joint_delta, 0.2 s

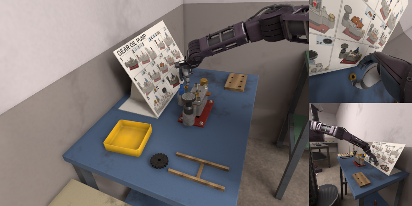R joints 74 58 -99 63 53 -51 77, 561 -486 50, -1 0 -100, 64 -77 0, 36, tips 13 15 105, 20 63 106, 5 64 105, -9 33 55, -18 33 50. Torso joints 738. Base. Camera 281 299 518, 41 -71 -57, -89 -44 -10

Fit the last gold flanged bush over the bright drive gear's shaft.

R493498500496496507504501t500500500m500500500r500501499l500500499 B500500500
